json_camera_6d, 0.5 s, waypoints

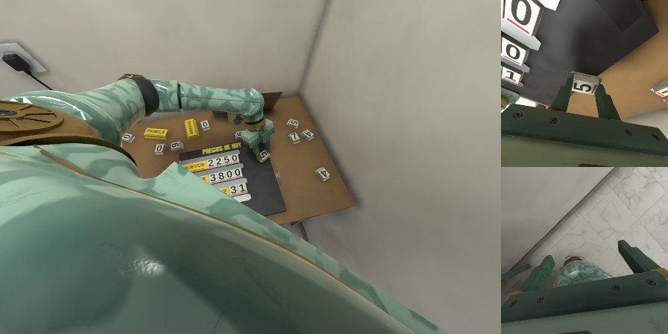R 270 585 660, 32 63 71, -31 78 -55, 110. L 50 -54 649, 25 68 69, 77 -57 29, 39. Base. Head 32 63. Camera 1415, 0 -45 -89
{"right": {"position": [0.270, 0.585, 0.660], "rotation": [0.897, 0.048, -0.440, -0.310, 0.777, -0.548], "gripper": 0.110}, "left": {"position": [0.050, -0.054, 0.649], "rotation": [-0.594, -0.455, 0.663, 0.765, -0.575, 0.291], "gripper": 0.039}, "base": [0.000, 0.000, 0.000], "head": [0.557, 1.099]}

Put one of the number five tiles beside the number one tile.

{"right": {"position": [0.270, 0.585, 0.660], "rotation": [0.897, 0.048, -0.440, -0.310, 0.777, -0.547], "gripper": 0.110}, "left": {"position": [0.035, 0.001, 0.621], "rotation": [0.327, -0.590, 0.739, 0.935, 0.317, -0.160], "gripper": 0.029}, "base": [0.000, 0.000, 0.000], "head": [0.556, 1.099]}
